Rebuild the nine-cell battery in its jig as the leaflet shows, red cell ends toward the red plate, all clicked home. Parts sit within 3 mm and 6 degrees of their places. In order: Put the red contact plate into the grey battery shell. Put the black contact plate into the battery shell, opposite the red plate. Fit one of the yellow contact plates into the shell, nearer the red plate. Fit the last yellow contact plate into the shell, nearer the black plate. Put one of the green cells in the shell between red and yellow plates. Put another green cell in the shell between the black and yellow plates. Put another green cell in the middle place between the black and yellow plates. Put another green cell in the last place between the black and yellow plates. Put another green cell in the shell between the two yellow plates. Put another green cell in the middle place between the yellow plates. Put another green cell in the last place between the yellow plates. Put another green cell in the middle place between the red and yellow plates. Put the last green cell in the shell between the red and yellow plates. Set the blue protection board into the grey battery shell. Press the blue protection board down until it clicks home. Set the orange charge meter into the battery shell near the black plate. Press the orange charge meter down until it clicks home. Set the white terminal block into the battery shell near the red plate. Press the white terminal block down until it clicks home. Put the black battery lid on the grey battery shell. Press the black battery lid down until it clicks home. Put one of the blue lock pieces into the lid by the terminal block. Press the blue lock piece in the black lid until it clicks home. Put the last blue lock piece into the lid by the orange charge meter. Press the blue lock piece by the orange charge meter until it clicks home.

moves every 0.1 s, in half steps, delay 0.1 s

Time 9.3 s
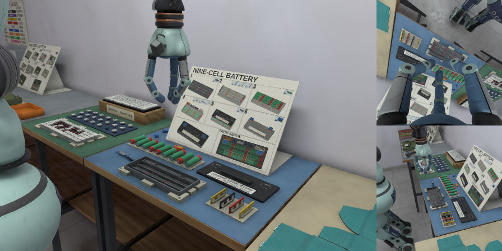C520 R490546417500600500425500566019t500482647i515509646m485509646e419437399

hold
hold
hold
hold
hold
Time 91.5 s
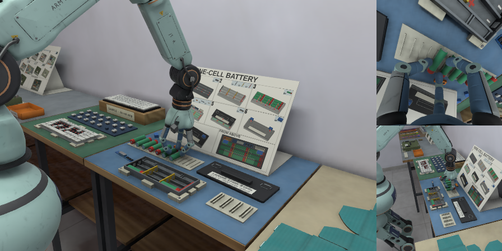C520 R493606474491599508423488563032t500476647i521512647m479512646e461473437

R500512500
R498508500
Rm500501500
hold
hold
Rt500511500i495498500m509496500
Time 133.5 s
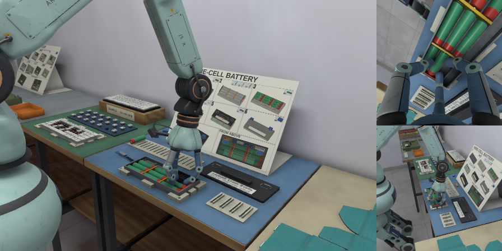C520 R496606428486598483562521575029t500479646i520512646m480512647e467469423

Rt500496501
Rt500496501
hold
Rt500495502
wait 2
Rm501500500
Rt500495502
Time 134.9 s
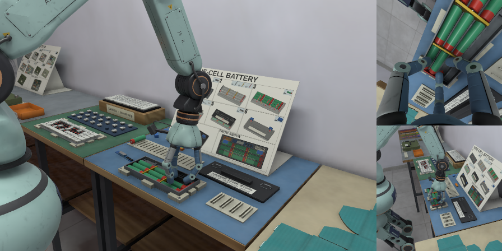C520 R495603429486598484565521573034t500472648i521512646m480512647e464465423

R460478578498548492500t500504498
R452488595499558490500
R446494605504562491500
R444498605506562492500
R448500604506562492500
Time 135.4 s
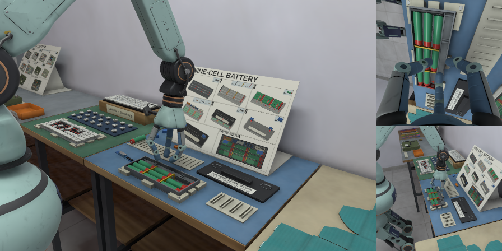C520 R484599451488599489591516539031t500476646i521512646m480512647e456463430

R446500605507564494500
R447500607507566496500
R447500607508566498500
R447502607506564500500
R448504604506562500500
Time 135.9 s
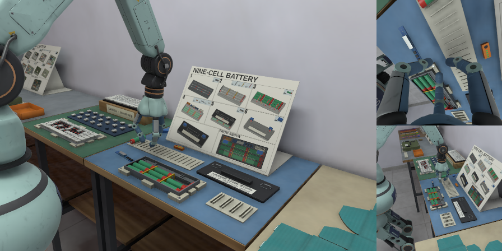C520 R469598480490599501598510481031t500477646i521512646m480512647e447464440

R455508590504556501500
R465512571500544502500
R476514550500530502500
R485512529500518502500
R493506514
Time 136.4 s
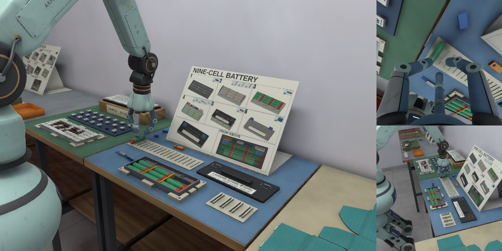C520 R458601502491599507579511440031t500477646i521512646m480512647e441469450

hold
hold
hold
R500508500
R500516500500502500500
R500520502
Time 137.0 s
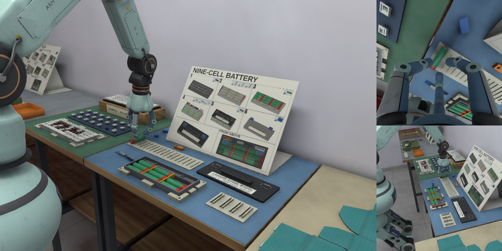C520 R457602503491599508577512437031t500477646i521512646m480512647e441471452

R500520502
R498520500
R498518500
R500514500
R500510500
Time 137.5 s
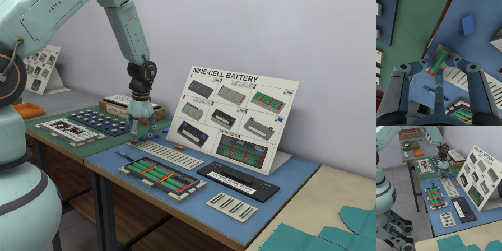C520 R457608504491599508576512436031t500477646i521512646m480512647e442474454

hold
R500502500
Rm499501500
hold
Rt500505500i495498500m505497500
Rt500502500i499500500m501500500
Rt500503499i495498498m506497498
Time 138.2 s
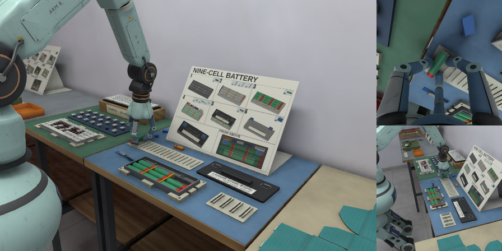C520 R457608504491599508576512436030t500477646i520511646m480511646e442475454

Rt500503499i495498498
R500500500t500504499i495497498m506497498
R500490500t500504499
R501478498500498500500
R510466483502488500500m503497499
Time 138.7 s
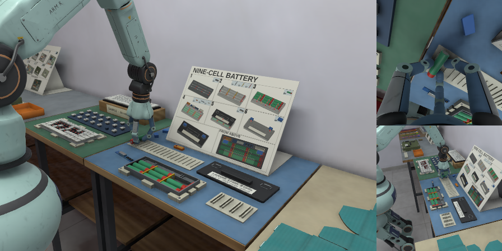C520 R457607504491599508576512436022t500479646i515510645m485510645e442473453

R523462461502476500500
R539466434502460500500
R550476415502446500500
R558486403502438500500
R560494396502434501500
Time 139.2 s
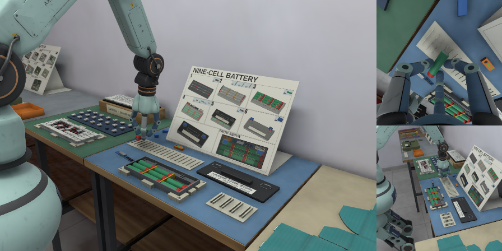C520 R466599488489599506593512467022t500479646i515510645m486510645e447465442

R563496393503430503500
R562498395505430503500
R562498395505432503500
R561498393503432503500
R563500393505432503500
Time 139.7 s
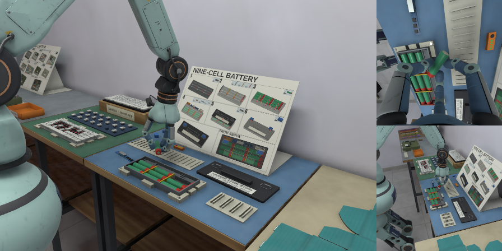C520 R482598462484599503596514524022t500479646i515510645m486510645e455463431

R562502397505432505500
R555508409505440503500
R543514427506454500500
R529518451504468501500
R516518475500482500500
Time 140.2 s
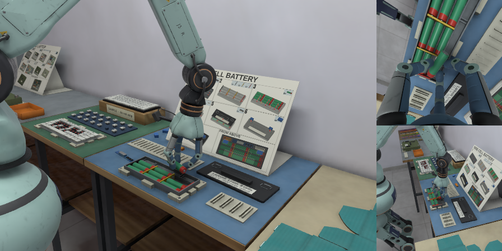C520 R498600434481598500566513574022t500479646i515510645m486510645e466466419

R508514490
R501512498
R502508500
R503506497
R501508498497500495500
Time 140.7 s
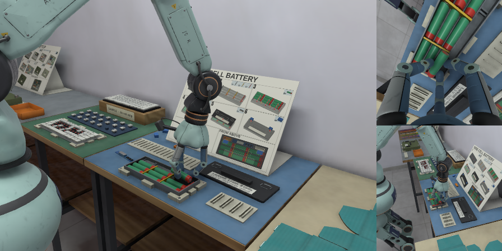C520 R499603432481598498562513578022t500479646i515510645m486510645e469468419

R500508500494500491500
R499508502491500488500
R497506503489500488500
R497504503492500492500
R499502502497500495500
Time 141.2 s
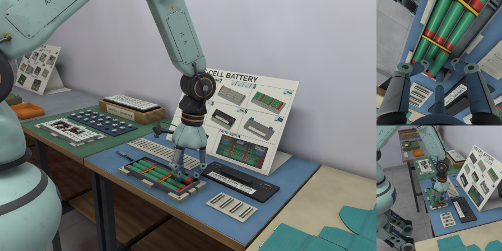C520 R499606432490599491563514577022t500479646i515510645m486510645e467468422

hold
hold
hold
Rt500502499i499499500m500499499
Rt500499500i503501501m497501501
Rt500498500i505502501m494502501
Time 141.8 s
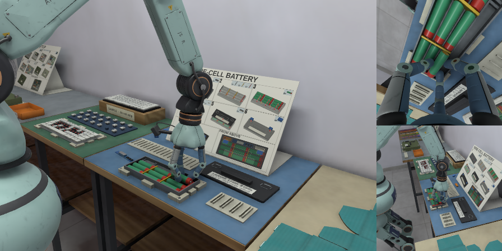C520 R499606432491599490563513577023t500479646i516510645m485510645e466468422

Rt500498500i505502501
Rt500498500i504501501m495501501
Rm498501500
hold
Ri502501501
hold
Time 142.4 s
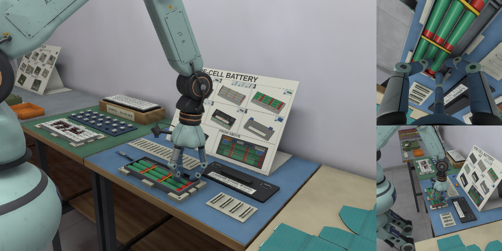C520 R499606432491599490563513577031t500476646i519511646m479512646e466468422

hold
R497488503i503501501
R490474509
R465468532500502498500i501500500
R438472557501504498500
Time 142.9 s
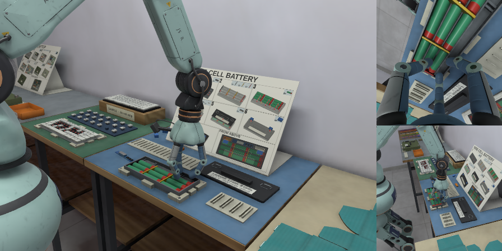C520 R498602434491599490563513576032t500476646i522512647m479512646e462464423

R416482575505506495500i499500500
R406490584507506494500
R401496589507506494500
R401498589507508494500
R403502587507506496500
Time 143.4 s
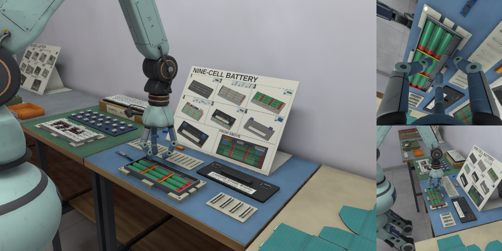C520 R473598456497600495568506573032t500476646i521512647m479512646e446458433

R404506586507506496500
R415512580505506497500
R428518566504506499500
R452520545
R473516525
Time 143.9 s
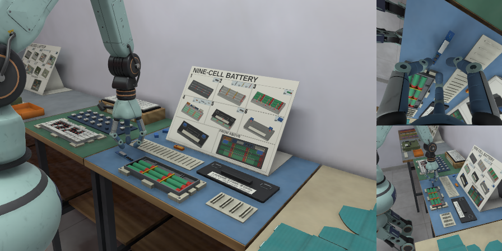C520 R452601475500600499572501569032t500476646i521512647m479512646e437459442

R488510511502500500500
R497504503502500500500
hold
hold
R500508500
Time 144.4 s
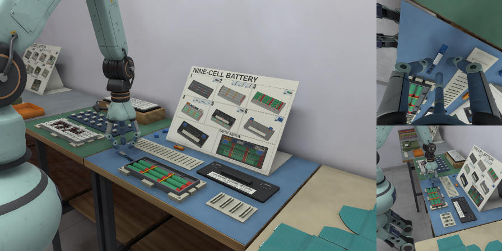C520 R448603478500600500572500569032t500476646i521512647m479512646e435461445

R500516500
R500520500
R500522500
R500522502
R500520500
